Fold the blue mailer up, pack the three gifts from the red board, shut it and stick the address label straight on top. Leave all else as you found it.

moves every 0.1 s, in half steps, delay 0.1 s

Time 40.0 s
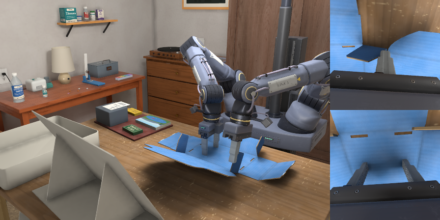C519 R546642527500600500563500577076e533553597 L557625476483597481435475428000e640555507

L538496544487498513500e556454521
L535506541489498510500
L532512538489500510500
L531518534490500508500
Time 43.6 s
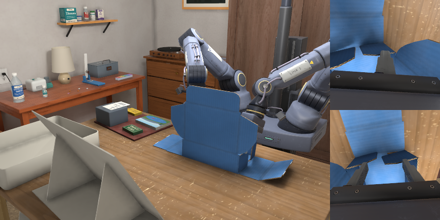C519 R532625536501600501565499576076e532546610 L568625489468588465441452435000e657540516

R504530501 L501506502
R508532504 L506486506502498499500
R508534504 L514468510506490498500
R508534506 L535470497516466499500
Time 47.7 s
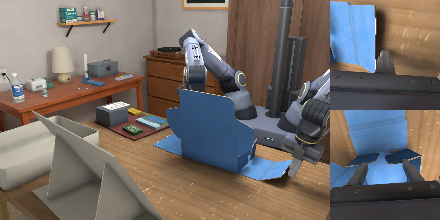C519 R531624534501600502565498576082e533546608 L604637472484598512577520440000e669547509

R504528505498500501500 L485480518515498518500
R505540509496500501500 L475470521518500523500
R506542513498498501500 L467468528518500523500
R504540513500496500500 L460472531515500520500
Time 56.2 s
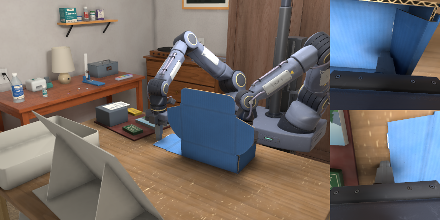C519 R495643556500600500579500439000e527549617 L566642500487598484580500439000e638543520

R505498496
R505494496497500499500
R507490496496500495500
R507486496490500489500
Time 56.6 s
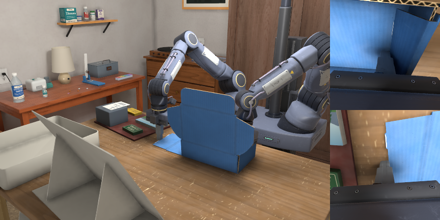C519 R495642556500600500579500439000e527548617 L566642500487598484580500439000e638543520

R508482493485500480500
R512476492480500473500
R515472489477498470500
R522468484475498470500
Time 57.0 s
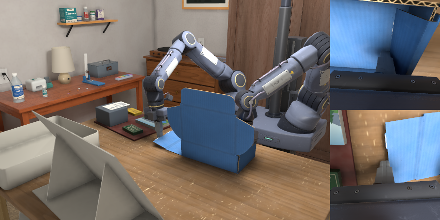C519 R496639555512599491578485439000e525549621 L566642500487598484580500439000e638543520

R530466477478500472500
R540464469481500475500
R547472465482500479500
R549486464489500485500e497504505
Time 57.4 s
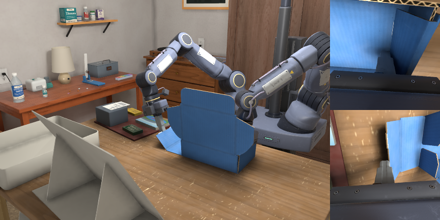C519 R500631552531592477573461444000e522551627 L566642500487598483580500439000e638543520

R547500465493500492500
R533518474
R522530484
R507538496
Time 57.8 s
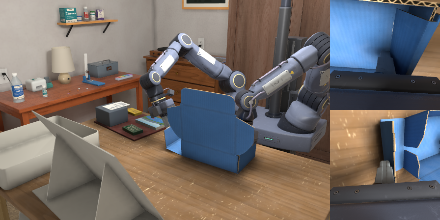C519 R509631545537588471570453446000e522552626 L566642500487598484580500439000e638543520

R500534500503500503500
R502514499506500504500
R507490496504500507500
R516470490506500511500
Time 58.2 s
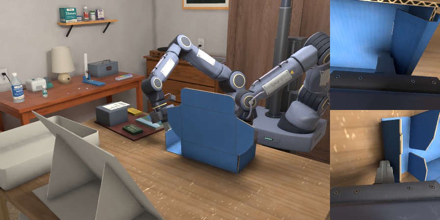C519 R509636545536589473571455445000e521554624 L566642500487598484580500439000e638543520

R524460483508500512500
R535454473511500515500
R547454465514500516500
R561460454515500520500
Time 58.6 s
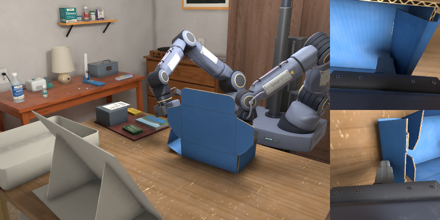C519 R513628542528593478574464443000e526548622 L566642500487598484580500439000e638543520

R567472450518500523500
R572486444519500525500
R572500444518500528500
R554510454506500532500
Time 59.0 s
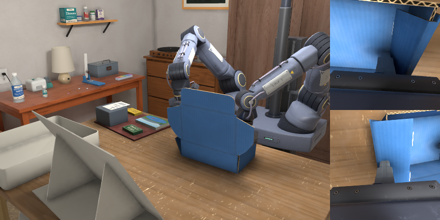C519 R526622532513599490578484440000e536542610 L566642500487598484580500439000e638543520

R535514467493502534500
R524520477482502535500e535472503
R516528484478502535500e534474506
R507538489475502532500
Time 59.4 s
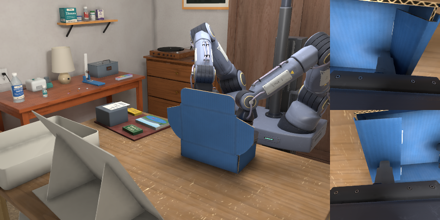C519 R534624525489599489579502439000e545538604 L566642500487598484580501439000e638543520

R498544494473502526500 L503520497498500501500
R491546503471500520500 L501514497485500507500
R484544510468498517500 L501506497473500513500
R482534517473498513500 L503500497466498518500
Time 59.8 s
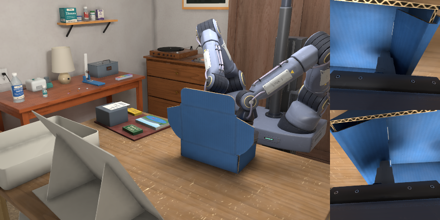C519 R534632523469591471578506437000e552534604 L566641500485597480580500439000e638542521

R483526518480498511500 L505494496468498519500
R486520515488500508500 L505488496469498521500
R491516511 L506484498471498520500
L506490498481498513500
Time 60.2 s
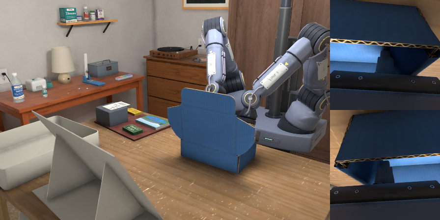C519 R531637526463582456579502438000e558531603 L566640499473587460580498440000e636534532

R492512509
L503500497
L503500497
R494510506503502501500
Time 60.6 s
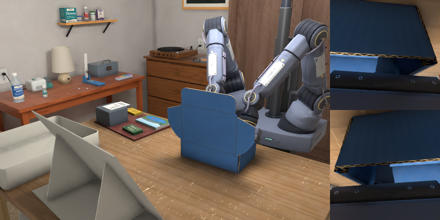C519 R531637526463581455579502438000e559531603 L566638499468583453581497441000e635532537

R489506510506506506500 L508498493492496496500
R484502514510510509500 L513496489491492492500
R479502518507510508500 L520496485491492492500
R475506521 L525500481
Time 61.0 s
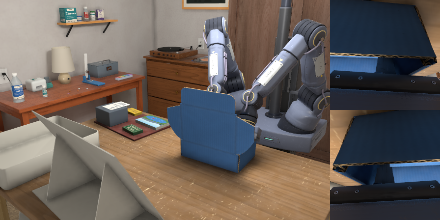C519 R530637527459582459577507436000e560531602 L567638499472582450582494443000e634532538

R474508522 L527502480
R470510523 L526504478
R471512520 L525504479
R473514520 L523506480
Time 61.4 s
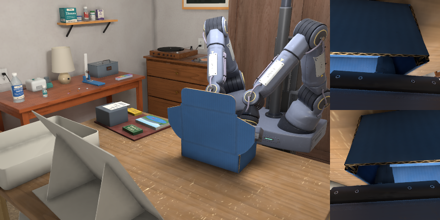C519 R529637528459581459577506436000e559531602 L569638498472582450582493443000e635532538

R475518519 L521512482
R475522519 L520516483
R477528518 L518522483
R476534517 L518528483
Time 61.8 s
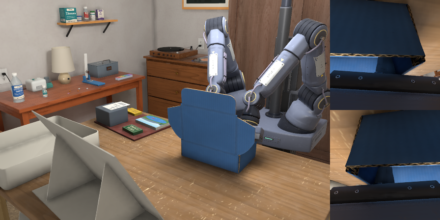C519 R529638528458581458577507437000e560531602 L569638498472581449582493443000e635532538

R476532517 L516530486
R478530516 L516530486
R479528513 L514530487499494498500
R480526511 L513528487
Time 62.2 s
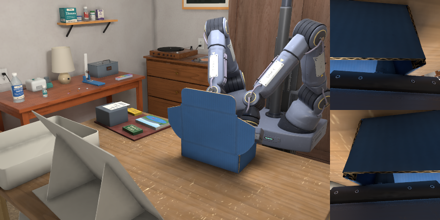C519 R529639528458582460577508437000e560532600 L569639498472582450581492442000e634532538

hold
hold
hold
R480526509 L509518489
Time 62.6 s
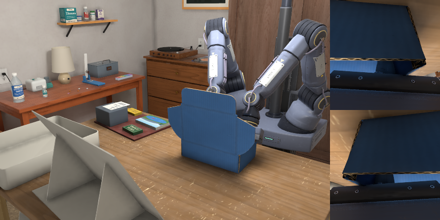C519 R529639528459582461577508437000e559532600 L569639498472582450581492442000e634532537

R482528508 L507512489
R484530508 L504508492
R485532505 L501504496
R487532504 L497504497
